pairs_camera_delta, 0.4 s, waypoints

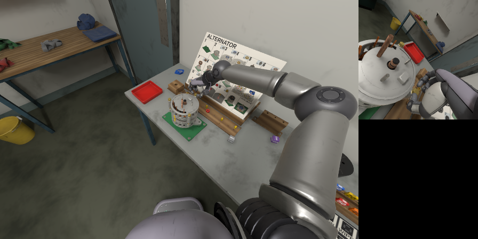R 81 -125 655, 1 59 81, -72 -56 41, 10, tips 15 23 91, 15 55 92, 6 36 62, -9 34 55. Base. Head -6 54. Camera 613, 0 -58 -81

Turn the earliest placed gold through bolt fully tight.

position x=+0 y=-1 z=+1 rotation rx=+0.4 ry=-24.2 rz=-33.3 grip=-2 thumb thumb_x=+0 thumb_y=-1 thumb_z=+0 index index_x=+0 index_y=-6 index_z=+0 middle middle_x=+0 middle_y=+0 middle_z=+0 ring ring_x=+0 ring_y=+0 ring_z=+0 | base forward=+0 left=+0 turn_left=+0.0
